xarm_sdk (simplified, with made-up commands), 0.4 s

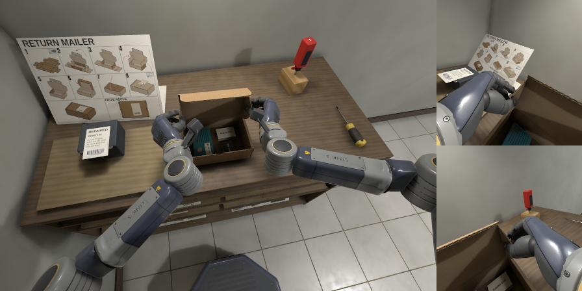R 652 -123 987, 72 38 -58, 59 -78 22, 0, tips 19 43 123, 20 61 127, 3 53 125, -12 47 120, -28 49 109. L 647 104 987, 73 -38 -57, -57 -79 -21, 0, tips 23 -38 124, 29 -56 127, 5 -49 123, -12 -45 121, -28 -49 109. Base. Camera 260 64 1473, 48 -11 -87, -19 -98 2
right.set_servo_cartesian([651.6, -122.9, 986.8, 159.1, -51.8, 54.1])
right.set_gripper_position(0)
right.move_thumb(19.3, 43.1, 123.3)
right.move_index(20.1, 60.7, 126.5)
right.move_middle(3.3, 52.5, 125.5)
right.move_ring(-12.0, 47.3, 120.4)
right.move_little(-27.8, 49.4, 108.8)
left.set_servo_cartesian([646.8, 103.6, 987.0, -159.5, -52.8, -52.6])
left.set_gripper_position(0)
left.move_thumb(23.3, -37.6, 124.1)
left.move_index(29.2, -55.8, 127.1)
left.move_middle(4.6, -48.9, 122.6)
left.move_ring(-12.5, -45.5, 121.2)
left.move_little(-28.0, -48.8, 109.2)
base.move(0.0, 0.0, 0.0)

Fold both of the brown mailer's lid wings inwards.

right.set_servo_cartesian([650.1, -105.0, 984.6, 159.5, -53.4, 54.2])
right.move_thumb(17.3, 59.0, 115.4)
right.move_index(20.2, 43.7, 120.7)
right.move_middle(4.3, 45.5, 122.7)
right.move_ring(-11.9, 47.4, 120.3)
right.move_little(-27.9, 49.3, 108.8)
left.set_servo_cartesian([645.0, 89.7, 983.6, -159.4, -53.7, -52.6])
left.set_gripper_position(5)
left.move_thumb(18.2, -57.8, 116.0)
left.move_index(19.6, -39.0, 121.2)
left.move_middle(4.6, -49.1, 122.5)
left.move_ring(-11.5, -44.5, 120.2)
left.move_little(-27.9, -49.7, 109.2)
base.move(0.0, 0.1, 0.0)
